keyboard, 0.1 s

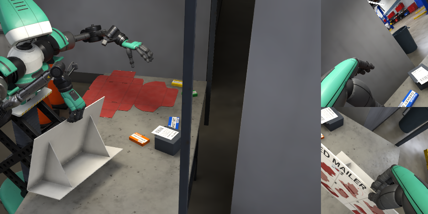R -359 963 1505, -30 94 14, 86 33 -38, 0, tips 15 41 124, 20 53 125, 3 51 125, -12 50 121, -27 48 109. L -101 953 2003, 42 86 -28, -72 50 48, 96, tips 15 12 123, 21 -106 124, 4 -106 125, -13 -107 122, -28 -104 102. Base. Camera 2071, 0 52 85, 100 0 0

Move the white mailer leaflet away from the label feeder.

B 4 -18 0.0
